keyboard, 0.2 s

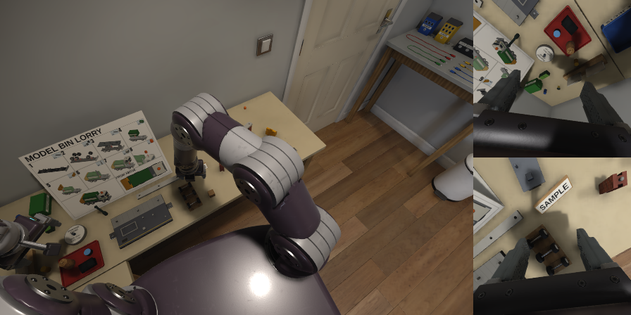R -172 785 432, -7 97 24, 99 5 9, 74. L -521 617 139, -28 94 18, -38 6 -92, 94. Base. Camera 887, 0 84 55, 100 0 0

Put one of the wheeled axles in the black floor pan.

R> a26 f13 s6 i2 q15 l1
